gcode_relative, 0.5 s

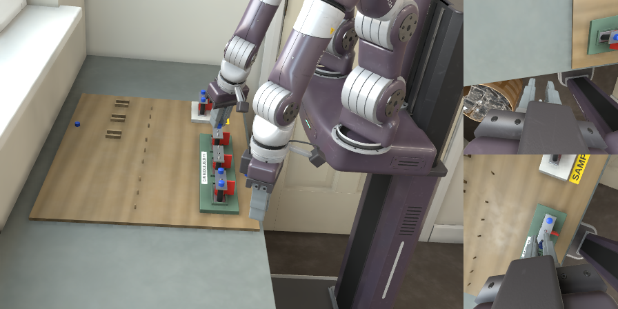R 356 -55 106, 14 -26 -95, -87 -50 1, 13. L 291 367 146, 0 -1 -100, -34 -94 0, 24. Base. Camera 448 1184 759, -9 -85 -52, -99 5 11

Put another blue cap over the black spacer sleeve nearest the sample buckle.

T1 G91 G1 X1.0 Y0.1 Z-13.3 A0.0 B0.0 C0.0 S0.1
